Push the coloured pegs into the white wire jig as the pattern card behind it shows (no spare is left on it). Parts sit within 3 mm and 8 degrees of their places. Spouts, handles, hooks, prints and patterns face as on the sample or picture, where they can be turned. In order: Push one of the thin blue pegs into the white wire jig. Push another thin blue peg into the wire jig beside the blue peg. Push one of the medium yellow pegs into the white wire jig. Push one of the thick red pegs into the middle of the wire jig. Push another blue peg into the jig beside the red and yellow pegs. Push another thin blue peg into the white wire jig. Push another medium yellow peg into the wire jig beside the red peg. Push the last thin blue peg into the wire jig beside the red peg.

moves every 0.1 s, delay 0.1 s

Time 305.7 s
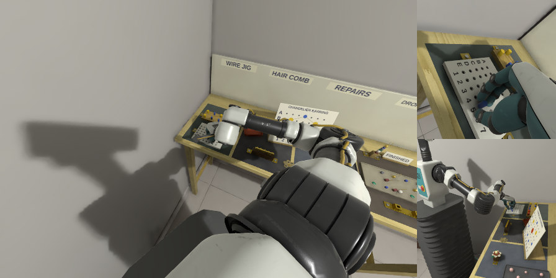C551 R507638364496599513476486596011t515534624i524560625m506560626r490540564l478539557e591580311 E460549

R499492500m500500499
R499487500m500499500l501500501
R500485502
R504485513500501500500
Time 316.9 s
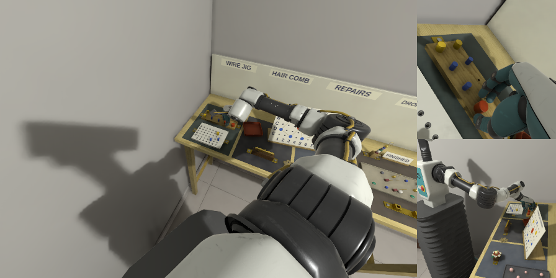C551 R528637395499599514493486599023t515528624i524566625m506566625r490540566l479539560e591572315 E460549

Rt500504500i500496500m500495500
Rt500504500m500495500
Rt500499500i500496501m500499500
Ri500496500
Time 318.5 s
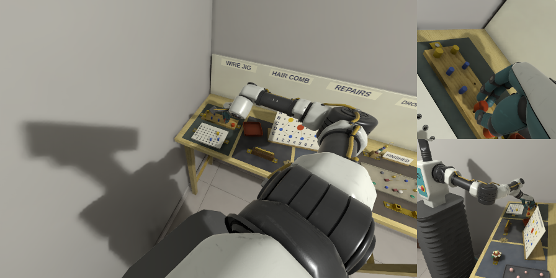C551 R527632394499599514492486599011t515533624i524559625m506559625r490540559l479539554e592566317 E460549

R467492467500489500500
R465497465500488500500r499501498l500501499
R465500465499489500500
R472503472499491500500
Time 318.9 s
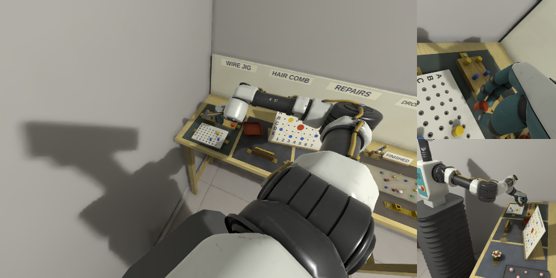C551 R515628382497599514478485597011t516533624i524559625m506559625r490541557l479540552e592565317 E460549

R480506481500494500500r500502499l500501499
R489509490500496500500
R496510496
R499508499
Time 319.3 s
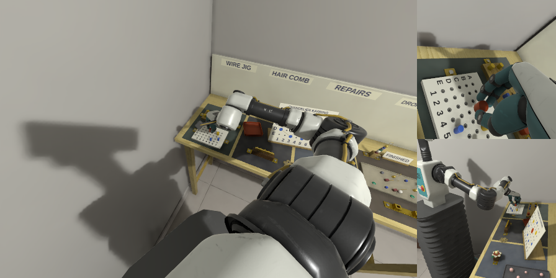C551 R507631374496599513469486594011t516533624i524559625m506559625r490543556l478542551e591576315 E460549

R500506499
R499503499
hold
hold
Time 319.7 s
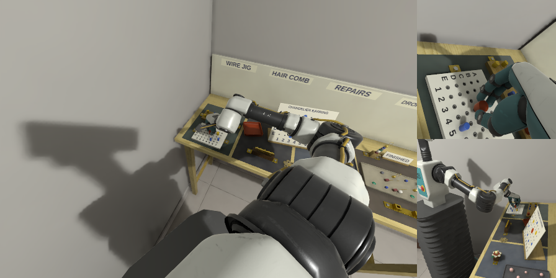C551 R507634374496599513469486594011t516533624i524559625m506559625r490543556l478542551e590578314 E460549

hold
R499499500
R499500500
R499500500
R499500500
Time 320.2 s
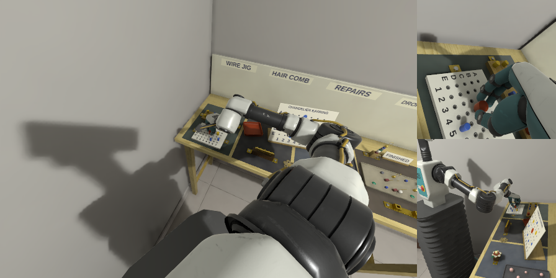C551 R507634374496599513469486594011t516533624i524559625m506559625r490543556l478542551e590579313 E460549

R499501500
R499501499
R499502499
R499502499
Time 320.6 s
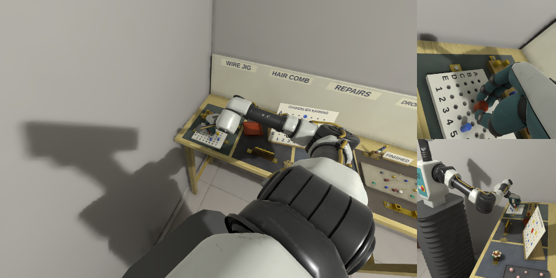C551 R507635374496599513469486594011t516533624i524559625m506559625r490543556l478542551e590580313 E460549

R500502499
Rt500513497i498493498m500494498
Rt500514496i498492497m500493498
Rt501516495i498491497m500492497
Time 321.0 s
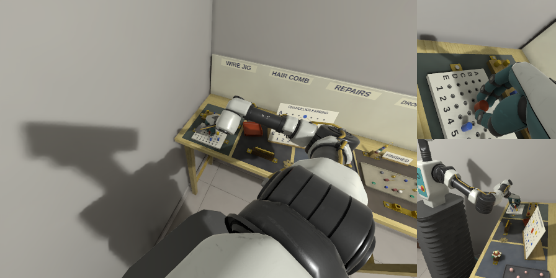C551 R507636374496599513469486594010t515534624i524559625m506559625r490543556l478542551e590581313 E460549

hold
R499503500t502523491i497487495m500489495
R499504500t502526489i497486494m500487494
R499506500
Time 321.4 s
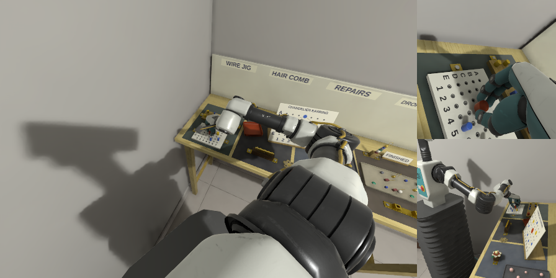C551 R507636374496599513469486594010t515534624i524559625m506559625r490543556l478542551e590581313 E460549

R500507499t503526489m499487494
R500509499
R500510500
R499510500
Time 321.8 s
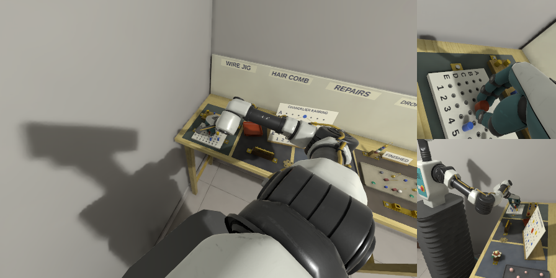C551 R507636375495599514469485594009t514534624i524558625m507559625r490543556l478542551e589582313 E460549

R500508500
R500507500
hold
hold
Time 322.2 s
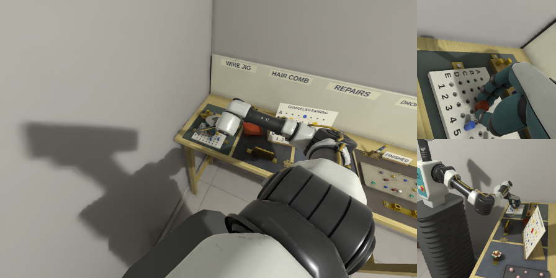C551 R507638375495599514469485594009t514534624i524558625m507559625r490543556l478542551e589583313 E460549

R499502499
R499498499t503520493i498490496m499490495
R499498499t501507498i499496499m500496498
Rt500499500i500501500m500501500
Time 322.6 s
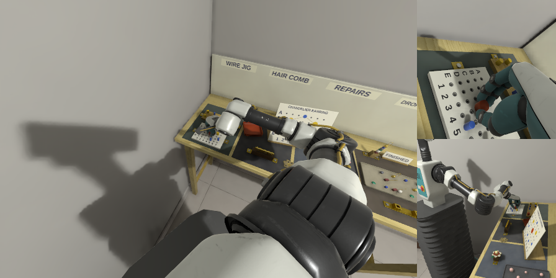C551 R507637374496599513469486594010t515534624i524559625m506559625r490543556l478542551e589582312 E460549

Rt500497500i500503500m500503500
Rt500496500i500504500m500504500
hold
hold
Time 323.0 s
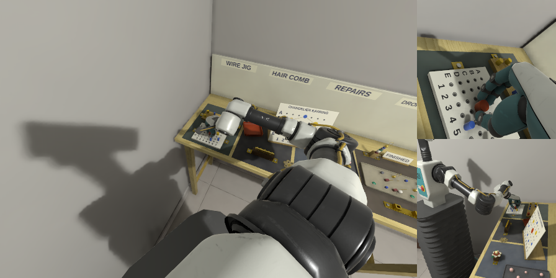C551 R507637374496599513469486594016t514531624i524562625m506562625r490543556l478542551e589582312 E460549

Ri500501500m500502500r500498502l500499502
R499498499t500499500i500501500r500499504l500499503
R499495499i500501500r500498507l501498506
R499492500i500501500l500499504
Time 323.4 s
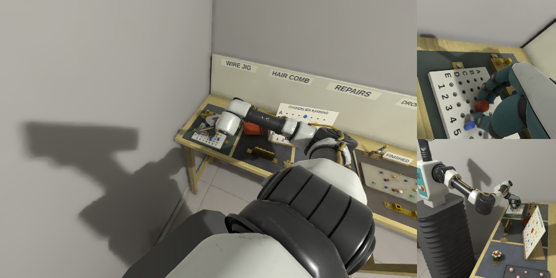C551 R507637374496599513469486594020t514529624i524564625m506565625r490542558l478541553e589582312 E460549

R500488500r500499503
R501486503t501499501r500500502l500500502
R505485512r500500502
R510486523t501500500r500499503l501499503
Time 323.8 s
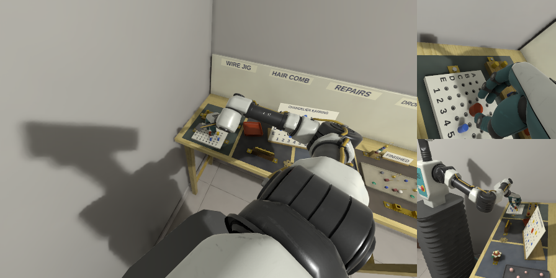C551 R507633375496599513469486594022t515528624i524565625m506565625r490541563l478540557e590578314 E460549

R516490534t501508498i499497499m500496499l501499501
R518495540t500503500i500497500m500497500l501500501
R519500541t500509498i499496499m500496498r500500499
R517502538t501517495i499492498m499492497r500500497l500501498
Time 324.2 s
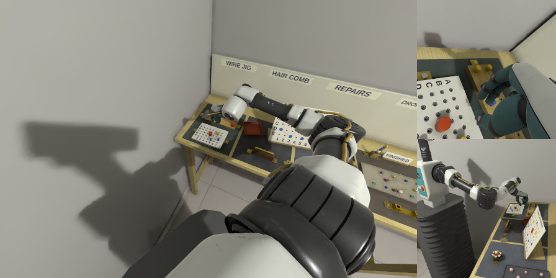C551 R513630387496599513469487594015t516533624i523563625m506563625r490540566l479539559e590574316 E460549

R513506527t500503500i500499500m500498500r500501500l500500501
R507509515t501505498i500497499m500496499r500501499l500500499
R503511505t499488503i501505501m500505502r500500502l500500501
R500510501i501503501l500500501
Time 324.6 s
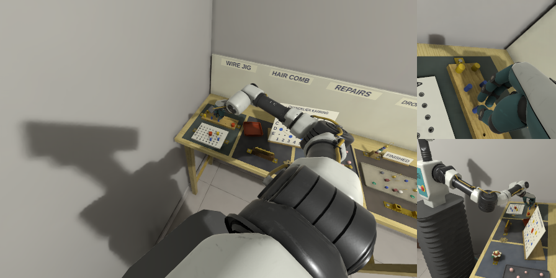C551 R518633399496599513469487594002t516541622i523558624m506558623r490541564l479539559e587580316 E460549

R499508499m500504502
R499505499i500501501
R500502499
hold
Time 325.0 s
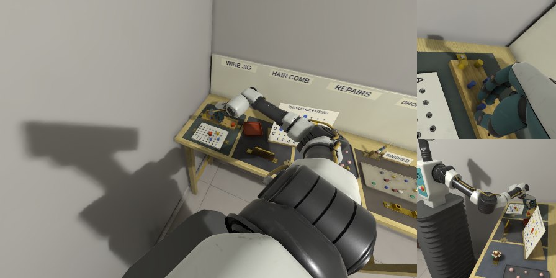C551 R518637399496599513469486594015t515532624i524562625m506562625r490540566l478539560e586583315 E460549

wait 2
Rt500504500i500495500m500495500
hold
Rt500504500i500495500m500495500
Rt500503501i500494500m500495500
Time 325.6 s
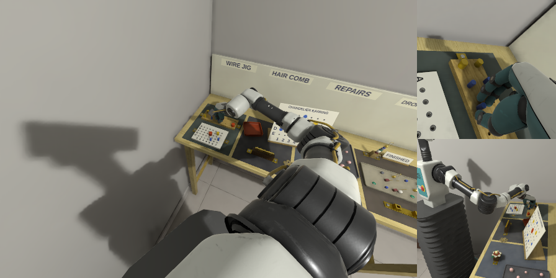C551 R519637399496599513469486594010t515534624i524559626m506559626r490540566l478539560e586583315 E460549

Rt500503501i500495500m500495500
Rt500504500i500494500m500494500
Rt500503499i500498499m500499499
Rt501508497i499497498m500498498r500501498l501500498
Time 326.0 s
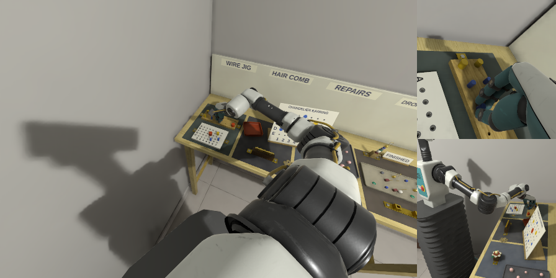C551 R519637399496599513469486594003t515536625i524554626m506554626r490540566l478539560e586583315 E460549

R499497499r500500497
R499493499t501509497i499496499m500495498l501500497
R499488498i499495499r500500497
R499484497t500507498r500500497l500500498
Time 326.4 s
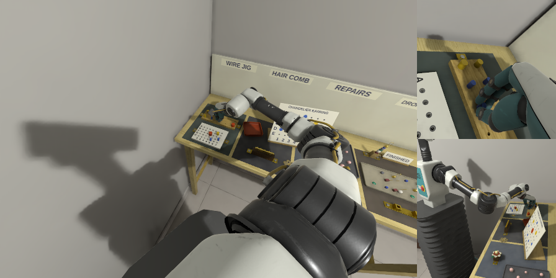C551 R518636399496599513469486594001t515538624i524554626m506554625r490540563l479539558e586583315 E460549

R496482490r500500497l500500498
R490482479
R485487467r500501497l500501498
R481493460
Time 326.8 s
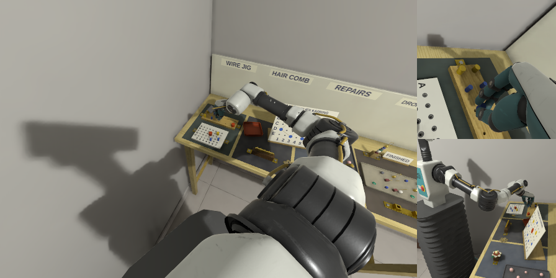C551 R517630395496599513469486594001t515537624i524553626m507554625r490540560l479540555e588576316 E460549

R484500464
R488505475r499501499l500501498
R494508488
R498510496
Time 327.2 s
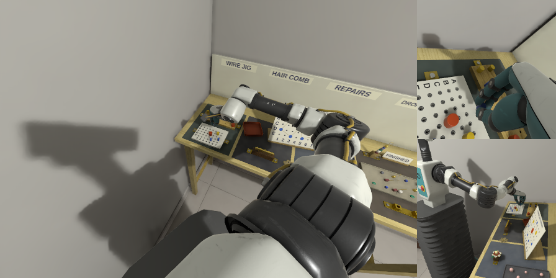C551 R511630382496599514469486594001t515537624i524553626m507554625r490541558l478541553e591573316 E460549

R499509498500500500500
R499506499
R499503499
hold
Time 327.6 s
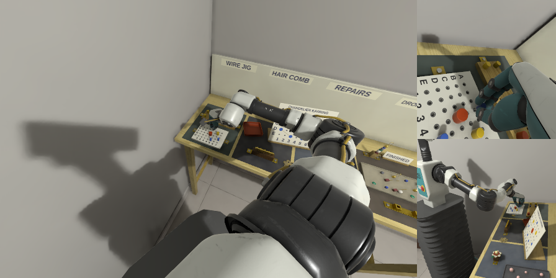C551 R511634381496599513469486594001t515537624i524553626m507554625r490542558l478541552e590577314 E460549

hold
hold
R499499500
R499500501
hold
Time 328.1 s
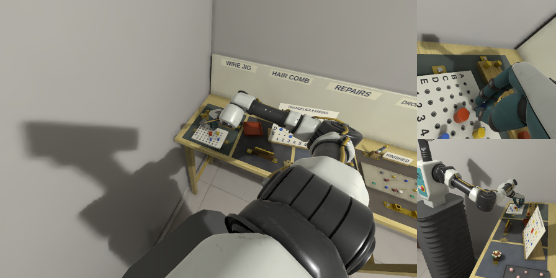C551 R511634381496599513469486594001t515537624i524553626m507554625r490542558l478541552e590577314 E460549

R499500500
R499500499
R499501499
R500502499
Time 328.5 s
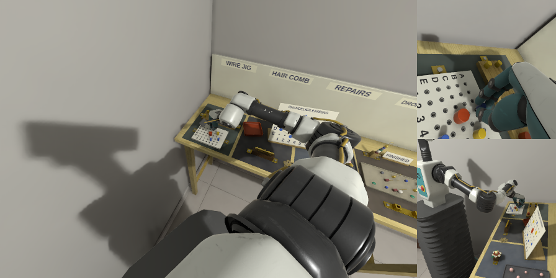C551 R510635382496599513469486594001t515537624i524553626m507554625r490542558l478541552e590579314 E460549

R500503499
R500502499
hold
hold
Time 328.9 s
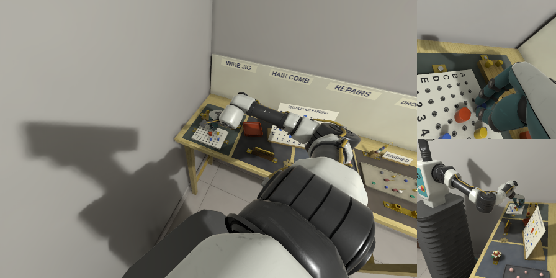C551 R510636382496599514469486594000t515538624i524553626m507553625r490542558l478541552e590579314 E460549

R499503500t501512496i498495498m499495498r500501499
R499505500i498494498
R500506500t502512496l500500499
R500506500r500501499
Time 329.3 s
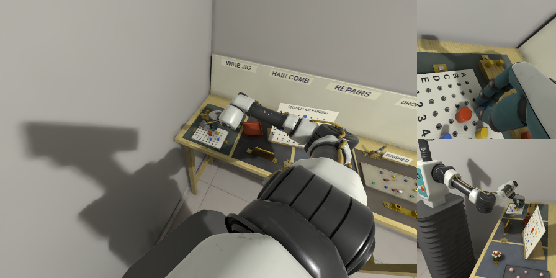C551 R510637382496599514469486594000t515538624i524553626m506553625r490542557l478541552e589580314 E460549

R500506499m500494497
R500507499t501511496
hold
R500505500
